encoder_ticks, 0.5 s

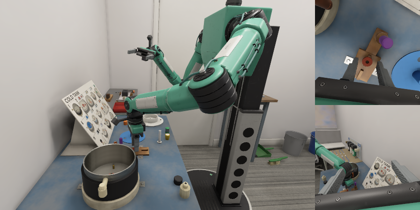R joints 16 15 -10 126 -110 62 -40, 535 -56 431, 44 89 -8, 88 -42 21, 110. L joints 52 46 -84 95 -120 71 71, 527 262 33, 0 1 -100, 31 -95 -1, 43. Torso joints 815. Base. Camera 466 941 471, -5 -95 -32, -100 4 4
2235,2215,1930,3486,791,2754,1591,110,2634,2572,1088,3129,684,2856,2858,43,815,0,0,2048

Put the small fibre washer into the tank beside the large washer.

2235,2215,1930,3486,792,2753,1591,110,2628,2568,1087,3119,680,2847,2856,21,815,0,0,2048
